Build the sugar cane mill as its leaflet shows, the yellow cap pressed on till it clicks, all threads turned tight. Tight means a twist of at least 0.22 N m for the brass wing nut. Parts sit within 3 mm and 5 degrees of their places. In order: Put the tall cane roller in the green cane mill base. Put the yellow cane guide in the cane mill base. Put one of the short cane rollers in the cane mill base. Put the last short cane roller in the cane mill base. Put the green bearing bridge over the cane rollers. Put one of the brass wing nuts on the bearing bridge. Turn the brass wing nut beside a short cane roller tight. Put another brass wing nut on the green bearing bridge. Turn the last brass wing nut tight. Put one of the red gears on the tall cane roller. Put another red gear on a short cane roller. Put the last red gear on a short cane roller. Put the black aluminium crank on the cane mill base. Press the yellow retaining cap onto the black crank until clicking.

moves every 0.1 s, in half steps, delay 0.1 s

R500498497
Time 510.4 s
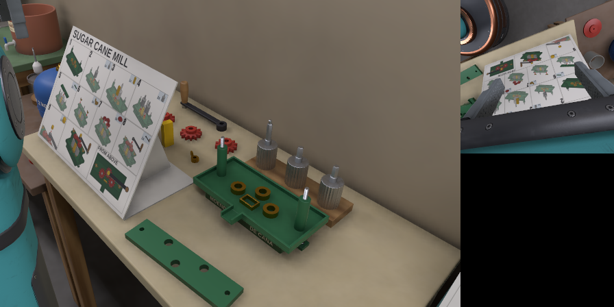C535 R403569446500600500439500580110

E504510
E513535
E526569
E539603
E547625
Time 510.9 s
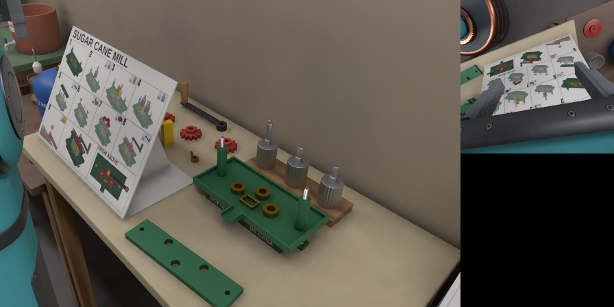C535 R403569446500600500439500580110

E549629
E544614
E532583
hold
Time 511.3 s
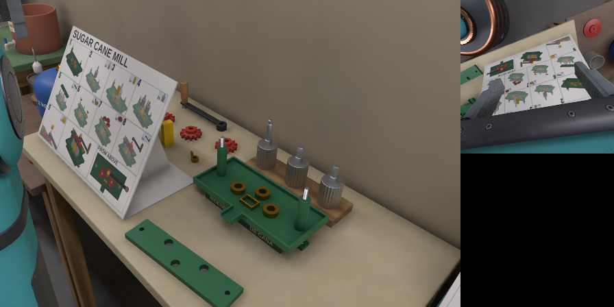C535 R403569446500600500439500580110

hold
hold
hold
hold
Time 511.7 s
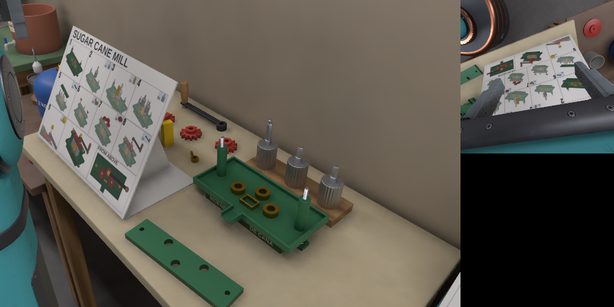C535 R403569446500600500439500580110

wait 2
R518498496500494500460
R538500496500486500460
R574504496500472500460
R599508498500462500460
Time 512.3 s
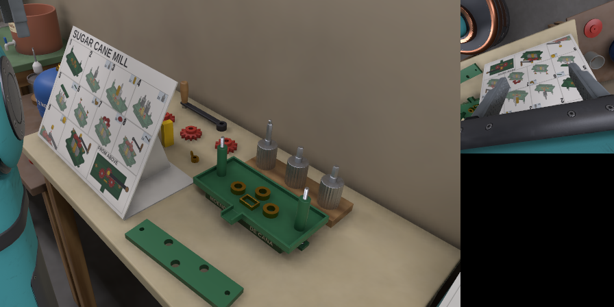C535 R406569446500600500436500577071

R622510497501454498476
R634510496503450500500
R640510497503448500500
R643512497502446499500
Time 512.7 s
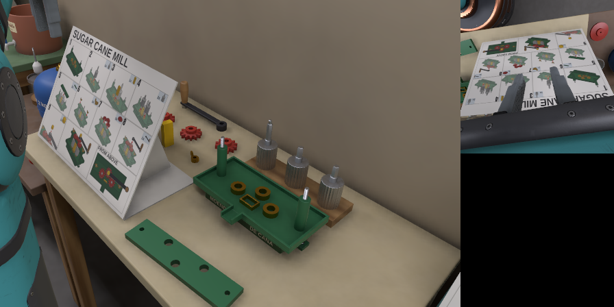C535 R425571446500600500419500559040

R646512498502446499500
R646512497501446497500
R645512497501446497500
R645512497501446497500
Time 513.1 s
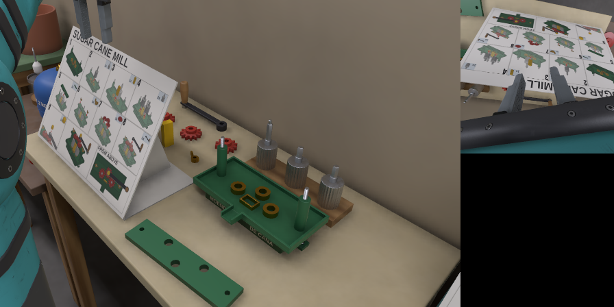C535 R448573446499600500405499533040

R644512498501446498500
R645512498500446498500
R645512499500446498500
R646514498500446498500
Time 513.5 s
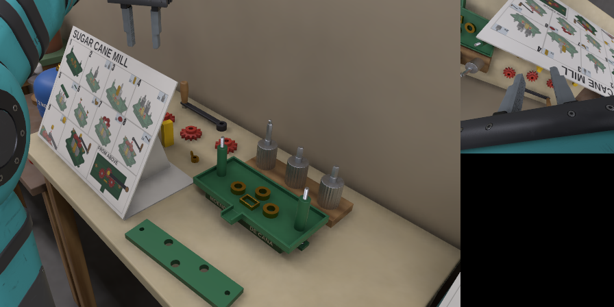C535 R471575446500600500400500503040

R646514497502446498500
R645512495502446498500
R644512496500446498500
R644512498500446498500
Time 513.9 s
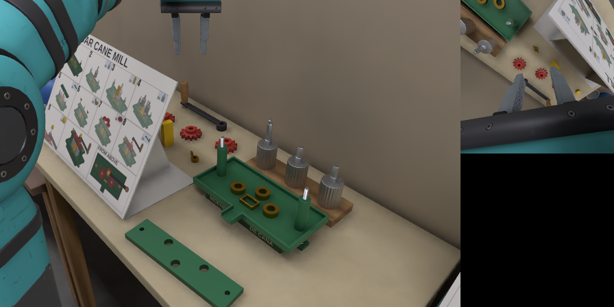C535 R494578446499600500404499474040

R645516499501446498500
R640522499501448498500
R628540498501452498500
R612558498499458497500
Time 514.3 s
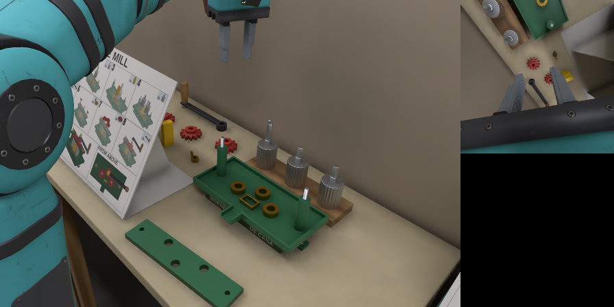C535 R516581446499600500415499447040

R586576498499468497500
R564588498500476497500
R541596498501484498500
R524594497
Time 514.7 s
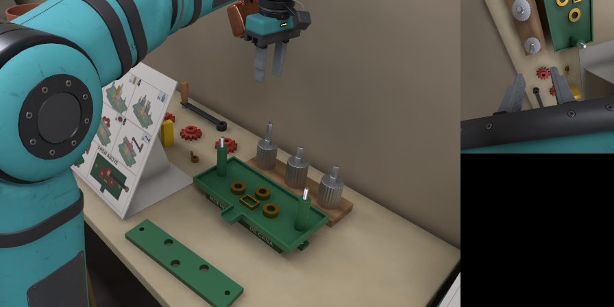C535 R530593446500600500426500432040

R511586497500496500500
R504570496
R500544497
hold
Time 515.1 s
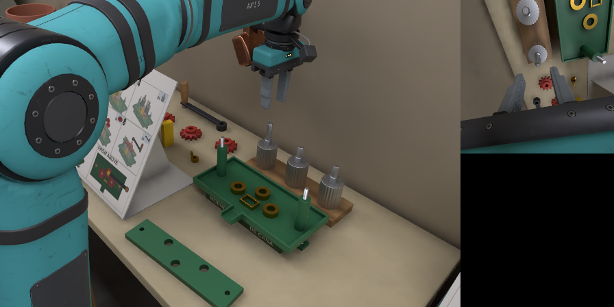C535 R532607446500600500428500430040

hold
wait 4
R500496497
R499494496
hold
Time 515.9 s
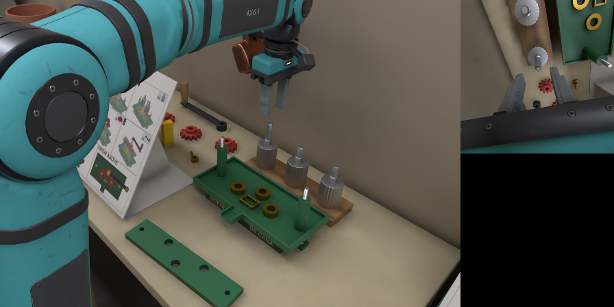C535 R532609446500600500428500430040

hold
R500498497
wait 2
R499514499
R499534499
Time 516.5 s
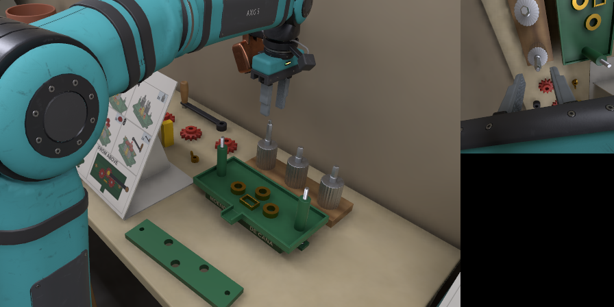C535 R532609446500600500428500430040

R497554500
R499562499
R497562497
R499554496
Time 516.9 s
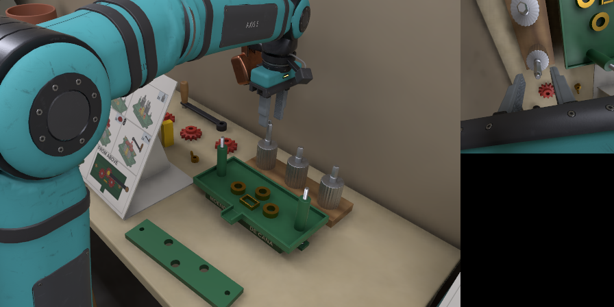C535 R532618446500600500428500430040

R499536496
R500518497
hold
hold
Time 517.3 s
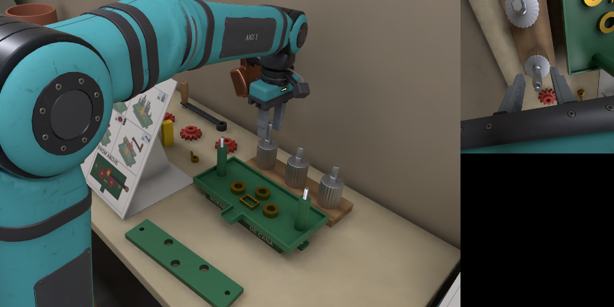C535 R532623446500600500428500430040

R499498499500500500460
hold
hold
hold
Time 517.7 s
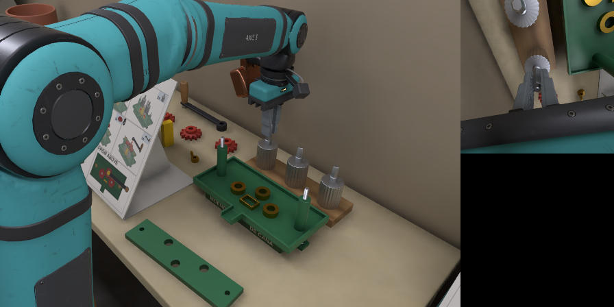C535 R532623446500600500428500430012

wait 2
R500476497
R500454494
R498422482500506500500
R495402462501514499500
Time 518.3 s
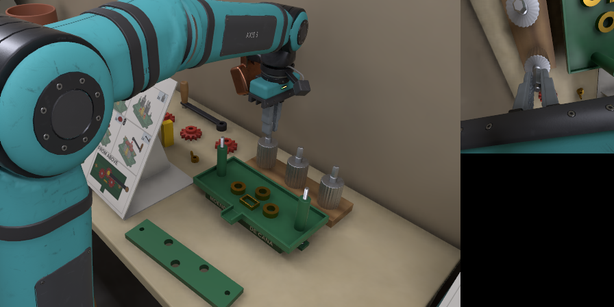C535 R532619446499600499428499431012

R491402428501530499500
R486420397501544499500
R482438372502554501500
R482454364500558500500
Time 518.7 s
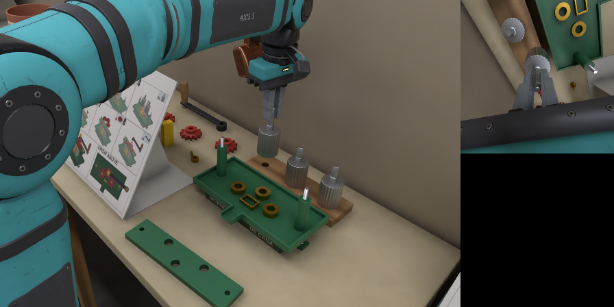C535 R530606432500600500415500447012

R485476370500556500500
R485500386500550500500
R491524420500534500500
R494538456
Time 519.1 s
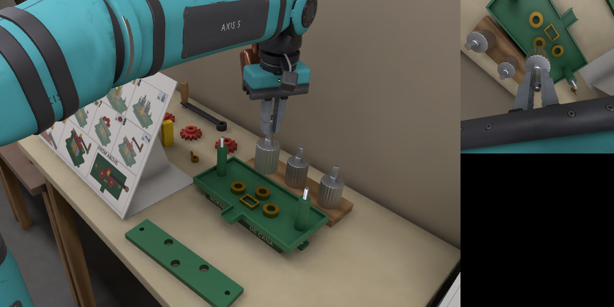C535 R528605414499600500404500472012

R497530482500508500500
R497516495
hold
hold
